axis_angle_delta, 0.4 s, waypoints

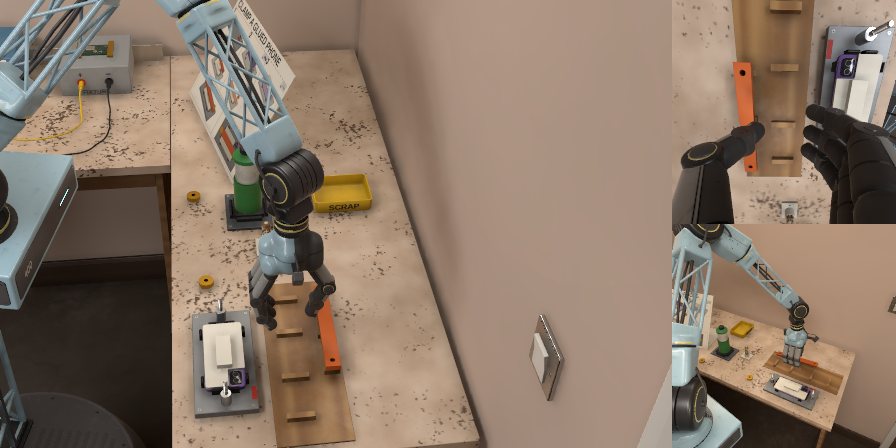R 630 -12 948, 1 -9 -100, -98 -18 1, 52, tips 0 -38 176, 30 37 178, 0 37 178, -30 37 178. Camera 750 -1172 2114, -3 77 -64, 100 7 4

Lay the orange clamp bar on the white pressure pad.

position: 5.9 3.1 -1.1; rotation: 0.21 -0.97 0.15 0.4; gripper: 4.2; thumb: 0.0 0.7 -0.1; index: 0.0 -0.5 -0.1; middle: 0.0 -0.5 0.0; ring: 0.0 -0.5 0.0
